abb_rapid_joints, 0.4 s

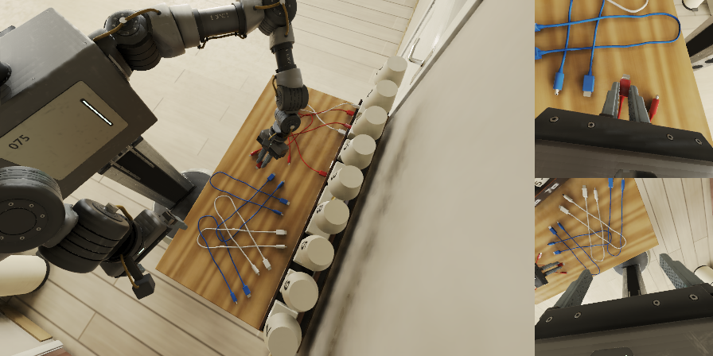R joints 124 6 -101 102 -75 32 -172, 457 -31 1210, 0 0 -100, 0 -100 0, 110. L joints 76 70 -113 106 -39 19 -152, 376 346 888, -7 -61 -79, -99 11 0, 16. Torso joints 825. Camera 668 110 1728, -26 23 -94, 74 67 -4
T_ROB_R: MoveAbsJ [124.3,5.5,-101.2,102.2,-74.8,31.7,-172.4], vmax, fine, tool0;
T_ROB_R: g_MoveTo 110.0;
T_ROB_L: MoveAbsJ [75.8,69.7,-113.2,106.0,-38.7,19.3,-152.4], vmax, fine, tool0;
T_ROB_L: g_MoveTo 15.8;
Set_torso [825.4];

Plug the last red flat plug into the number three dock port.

T_ROB_R: MoveAbsJ [124.3,5.5,-101.3,102.1,-74.8,31.8,-172.6], vmax, fine, tool0;
T_ROB_L: MoveAbsJ [77.8,80.5,-108.0,113.6,-35.8,13.3,-133.8], vmax, fine, tool0;
T_ROB_L: g_MoveTo 0.0;
